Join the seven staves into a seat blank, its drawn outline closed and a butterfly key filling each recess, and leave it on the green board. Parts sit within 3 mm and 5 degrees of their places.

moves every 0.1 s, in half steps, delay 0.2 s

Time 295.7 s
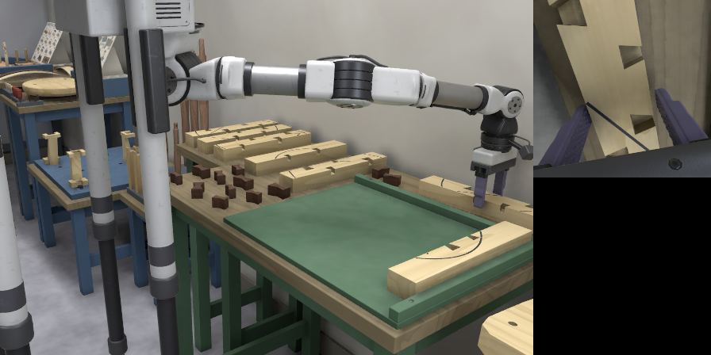C518 R624616537500600499422499437068e538543515

R500494500500500500490
R500466500500500500490
R498432498500498500490
R482410481500486500500
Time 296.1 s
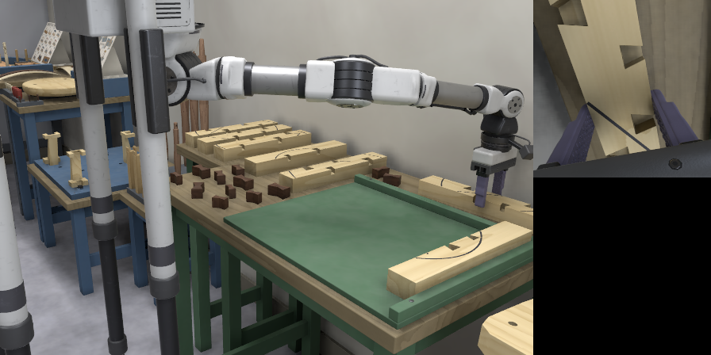C518 R624615538500600499422499437058e538543515

R464410460500472500500
R440442434500452500500
R422478416500436500500
R414498405500430502500
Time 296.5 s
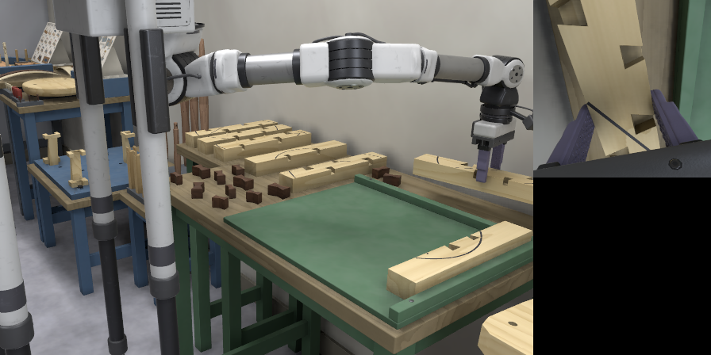C518 R619598532501600498433499426058e535532506

R412500405500430502500
R412498407500430502500
R412498407500428502500
R412498405500428502500
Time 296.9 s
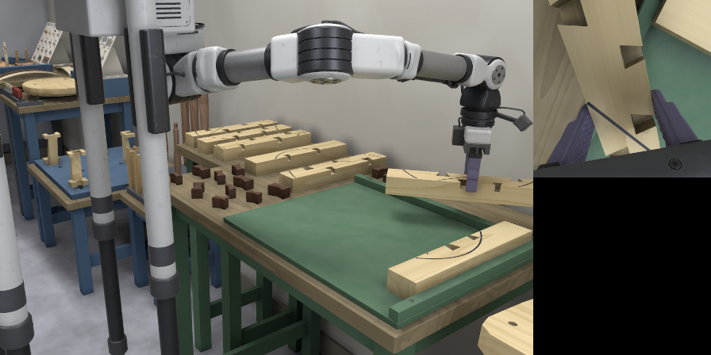C518 R600597512501600498480498402058e520526479

R414500405500430502500
R417502409500432500500
R424510417500438500500
R446532443500456502500
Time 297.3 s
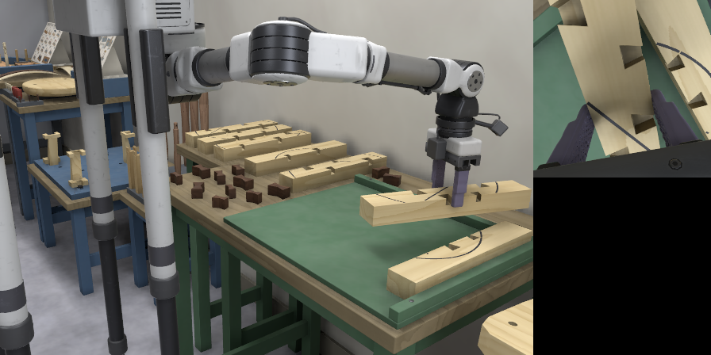C518 R582597491501600498533498406058e501523460

R471550469500476502500
R489548488
R497530496500498500500
R498512500
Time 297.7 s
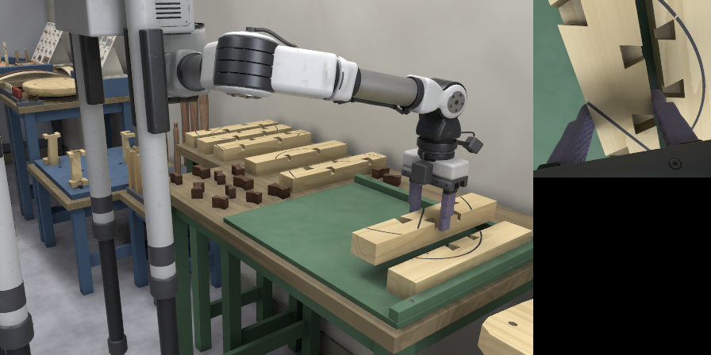C518 R572605480500600499559499419058e489527452

hold
hold
hold
R507516503
R513532504
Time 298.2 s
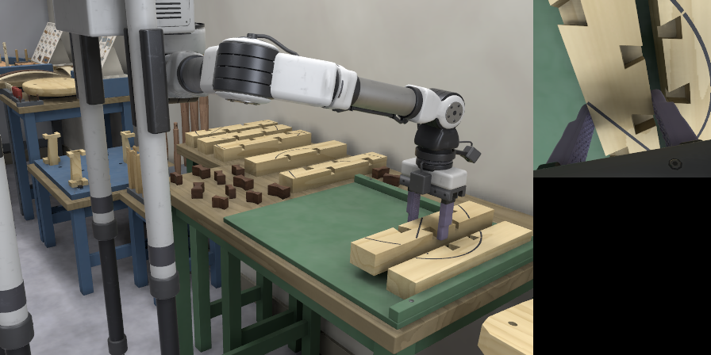C518 R572608480501600498559498419058e488529451

R513526506
R509512504500500500510
R505502503500500500509
hold
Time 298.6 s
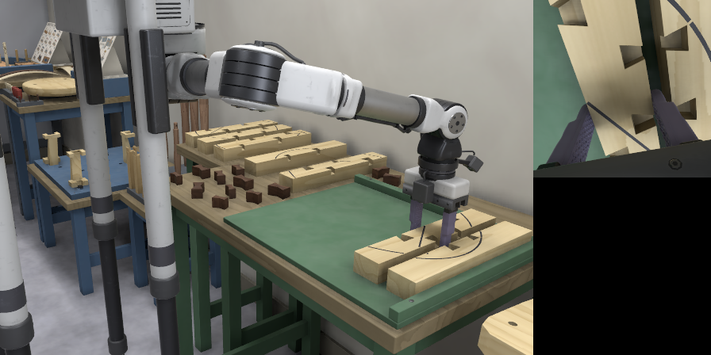C518 R574613481500600499559499419058e491532452

hold
hold
hold
R498500500498500498500
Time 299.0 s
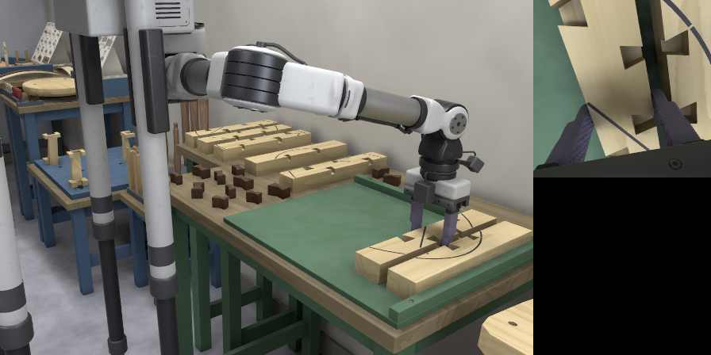C518 R574613481501600498559498419067e492532452

R498494498488500492500
R496486499478500484500
R496484499474500481500e487470498
R498484498474500481500e492470502
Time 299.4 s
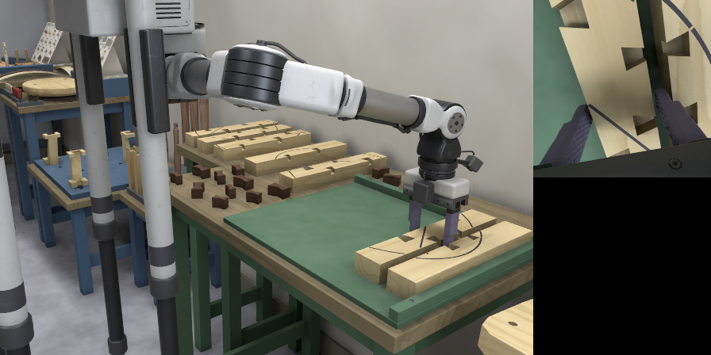C518 R574612481505600493559491420067e491528452

R505490493484500489500
R511496485
R517500482
R517500484
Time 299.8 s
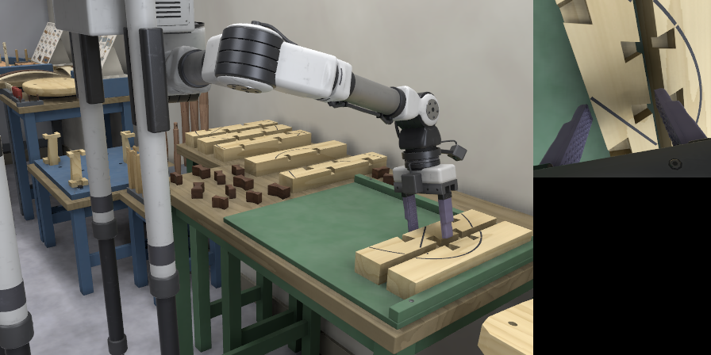C518 R574609481516596478557473422067e490524453

R514500489
R511500494
R507500496
R504500497
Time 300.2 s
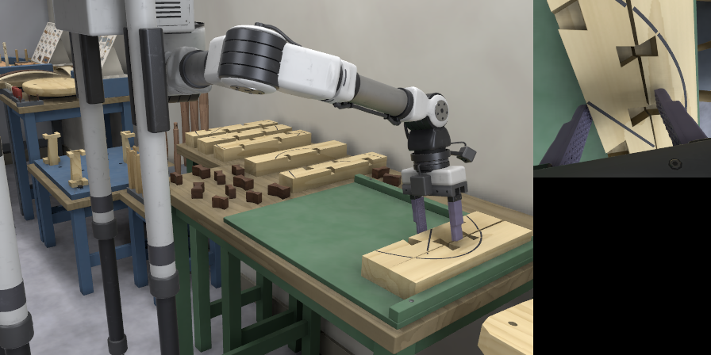C518 R577609477515596478557473422067e491525453

hold
hold
R498486502507500505500
R493472514516498511500
R480466541521488514500
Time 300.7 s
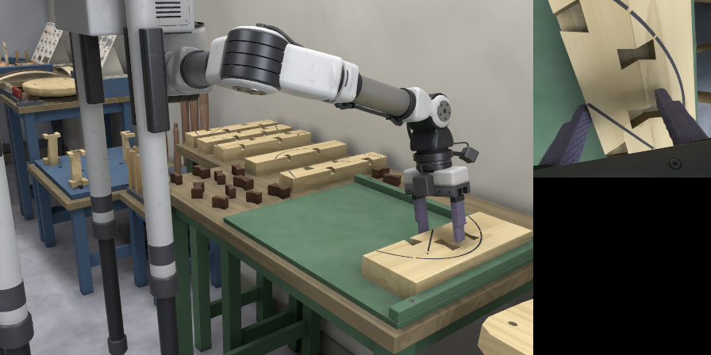C518 R578609477515596478557474422068e491525453

R467468570519476515500
R455480593510466510500
R450494606501458506500
R447500613499454504500
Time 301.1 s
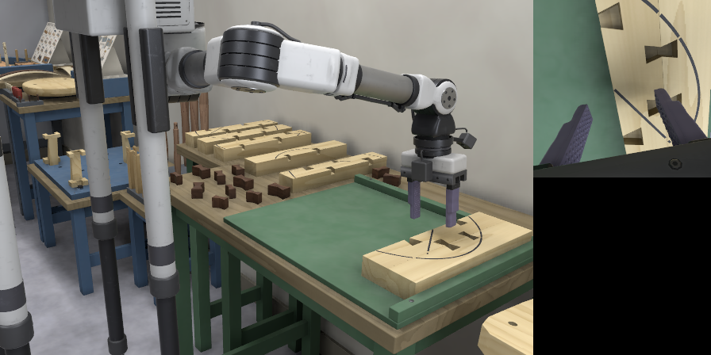C518 R574603486506599492566490425067e490524453

R447500613499454504500
R445500613499456504500
R445500613501456504500
R447500613501454504500
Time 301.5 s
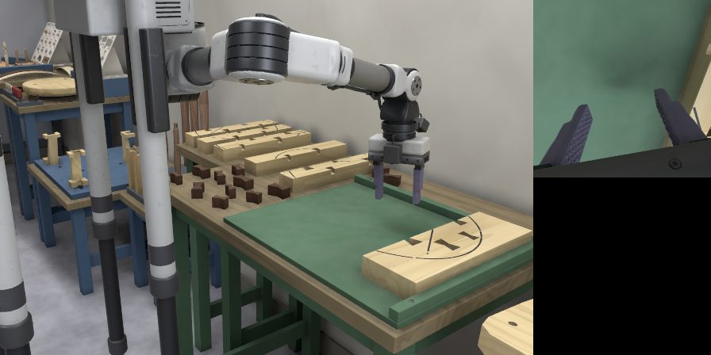C518 R562602509505600494587493451067e493522455

R447500613499454504500
R447500613499456504500e560508545
R449500612501456504500e561510549
R449500610501456504500
